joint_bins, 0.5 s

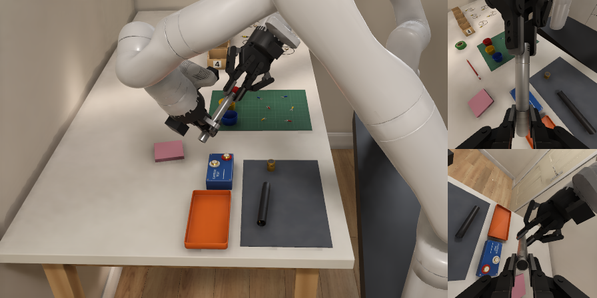R joints -27 24 -64 124 47 -5 41, 469 0 226, 44 68 -59, 71 13 69, 19. L joints 0 36 -12 82 -32 71 123, 521 85 175, -18 -58 -80, -88 45 -13, 19. Camera 294 931 730, 18 -80 -58, -98 -19 -4

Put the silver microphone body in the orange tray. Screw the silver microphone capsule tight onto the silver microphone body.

120 135 114 128 31 134 29 39 128 128 128 128 128 128 128 1
